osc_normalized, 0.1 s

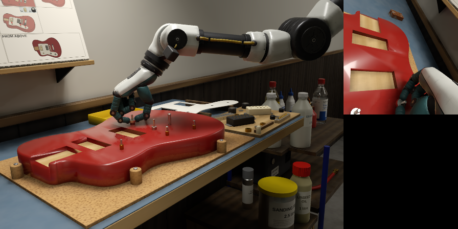R 668 -287 51, 0 0 -100, 100 -3 0, 3, tips 17 34 106, 18 59 108, 7 45 63, -11 43 55, -22 42 51. Base. Camera 736 479 258, -21 -95 -24, -97 22 -4

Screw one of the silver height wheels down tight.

[0.000, 0.001, 0.003, 0.000, 0.001, -0.008, 1.00, 0.000, 0.000, 0.000, 0.000, 0.000, 0.000, 0.000, 0.000, 0.000, 0.000, 0.000, 0.000, 0.000, 0.000, 0.000, 0.000, 0.000, 0.000]
